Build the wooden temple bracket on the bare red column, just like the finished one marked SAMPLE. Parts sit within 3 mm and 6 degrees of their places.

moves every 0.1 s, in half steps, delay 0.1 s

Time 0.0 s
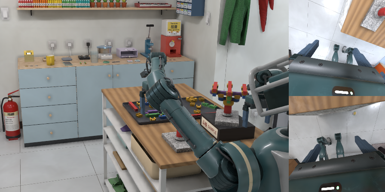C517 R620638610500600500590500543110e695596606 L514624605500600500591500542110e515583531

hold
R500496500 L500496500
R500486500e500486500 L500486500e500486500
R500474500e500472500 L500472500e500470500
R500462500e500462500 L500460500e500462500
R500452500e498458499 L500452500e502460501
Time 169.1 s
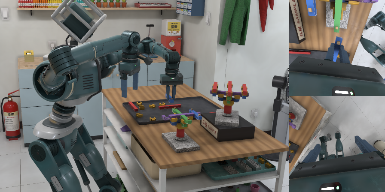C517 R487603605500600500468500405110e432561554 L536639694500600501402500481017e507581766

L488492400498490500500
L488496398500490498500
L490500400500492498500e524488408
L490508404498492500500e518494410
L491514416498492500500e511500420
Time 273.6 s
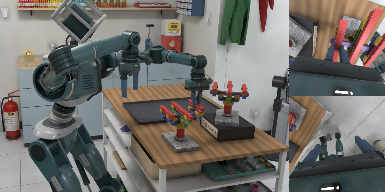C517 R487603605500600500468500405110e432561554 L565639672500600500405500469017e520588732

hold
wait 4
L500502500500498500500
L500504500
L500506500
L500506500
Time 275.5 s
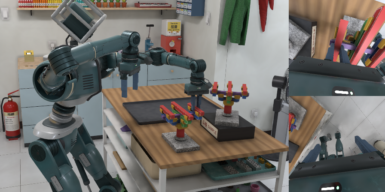C517 R487603605500600500468500405110e432561554 L565644672501600500405500468017e520590732

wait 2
L500500500500500502510
hold
L500500498500500500500
hold
L500494500
L500484500
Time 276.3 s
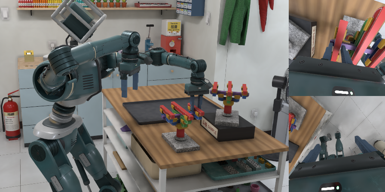C517 R487603605500600500468500405110e432561554 L565644672500600500405500468027e520590732

L498464500500500500540
L494442500500500500540
L478428498500500500538
L454424493e492458516
L434430491
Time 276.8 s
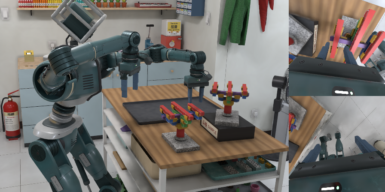C517 R487603605500600500468500405110e432561554 L563632672500600500405500468050e519585732

L422440491
L416448489
L414448487
L416450489
L422456489e490470504
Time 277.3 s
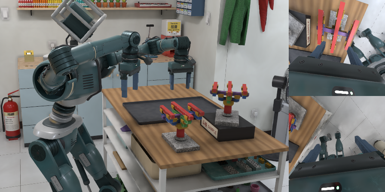C517 R487603605500600500468500405110e432561554 L542615669501600500405501468070e517576738

L438466491
L458478493
L478488496
hold
L498498500
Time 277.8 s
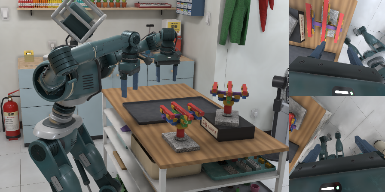C517 R487603605500600500468500405110e432561554 L527607667500600500405500468070e515571738

hold
hold
hold
hold
hold
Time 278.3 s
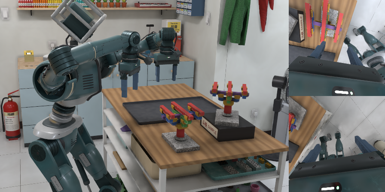C517 R487603605500600500468500405110e432561554 L527607667500600500405500468070e515571738

hold
hold
hold
hold
hold
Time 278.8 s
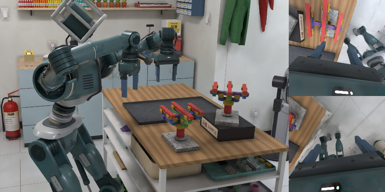C517 R487603605500600500468500405110e432561554 L527607667500600500405500468070e515571738

done
